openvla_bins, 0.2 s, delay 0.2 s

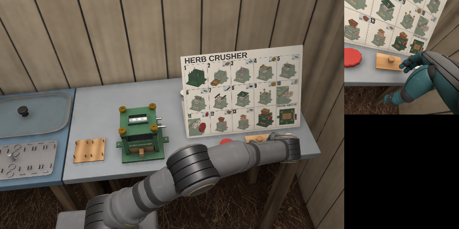R 299 119 1040, -18 57 80, 48 -66 58, 63, tips 13 2 105, 18 77 106, 3 77 105. Base. Camera 956, -5 -66 -75

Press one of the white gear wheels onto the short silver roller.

128 128 128 128 128 128 198 128 128 128 128 128 128 128 128 128 128 128 128
